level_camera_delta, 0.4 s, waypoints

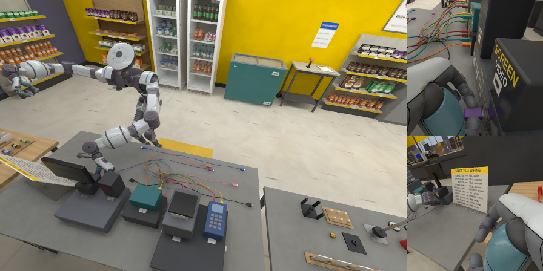R -1286 705 1148, 76 65 7, 9 0 -100, 10, tips 24 36 133, 26 80 135, 9 54 92. L -579 988 565, -3 79 -61, -100 0 6, 3, tips 23 -41 133, 28 -72 136, 9 -56 79. Base. Camera 1013, 6 67 74, 100 -9 0

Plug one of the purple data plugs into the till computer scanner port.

R500501499500500500499t500500500i500501500m500500500 L497501490500500500497t505476487i503523485m500501501 B500500500
